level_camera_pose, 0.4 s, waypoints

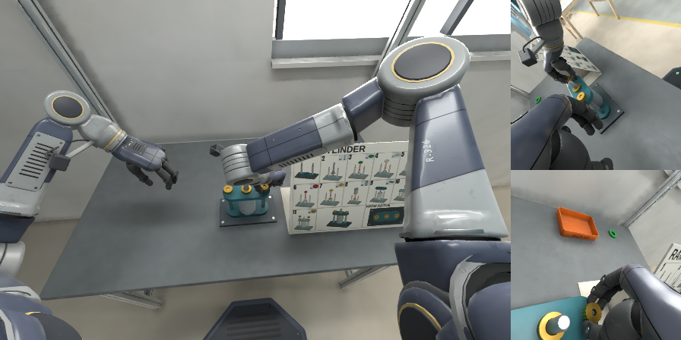R 28 496 349, 1 100 -1, 61 1 79, 20, tips 15 30 124, 24 65 125, 6 64 124, -9 40 59, -21 40 53. L -262 432 316, 0 100 0, -100 0 8, 40, tips 15 -20 124, 24 -74 126, 6 -74 125, -10 -40 66, -21 -39 60. Base. Head -5 50. Camera 647, 0 77 64, 100 0 0
R507624337501600499561501579020t500500500i500500500m500500500r500500500l500500500 L434608329500600500400500508040t500500500i500500500m500500500r500500500l500500500 B500500500 E500500

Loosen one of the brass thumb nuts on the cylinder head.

R507624337500600500477500597005t501519494i499490497m500494498r499501498l500502498 L435608329r500500501l500500499
